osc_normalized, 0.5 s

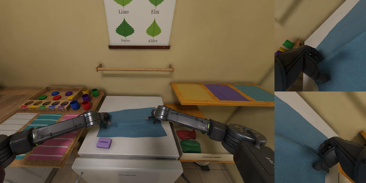R 573 -119 123, 2 0 -100, 100 0 2, 45, tips 12 11 104, 18 68 105, 3 68 105, -11 69 102, -23 70 92. L 546 212 124, 6 0 -100, -100 0 -6, 67, tips 12 0 104, 17 -80 105, 3 -80 105, -11 -80 102, -23 -81 90. Base. Head 0 34. Camera 141 0 663, 82 0 -57, 0 -100 0

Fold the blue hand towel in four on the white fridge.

[-0.003, 0.001, -0.008, 0.000, 0.018, 0.000, -0.13, 0.006, -0.003, 0.000, 0.000, -0.010, 0.000, 0.000, 0.000, 0.000, 0.000, -0.010, 0.000, 0.000, 0.000, 0.000, 0.001, 0.002, -0.008, -0.001, 0.060, 0.000, -0.63, 0.000, 0.000, 0.000, 0.000, 0.007, 0.000, 0.000, 0.007, 0.000, 0.000, 0.007, 0.000, 0.000, 0.000, 0.000, 0.000, 0.000, 0.000, 0.000, 0.000]
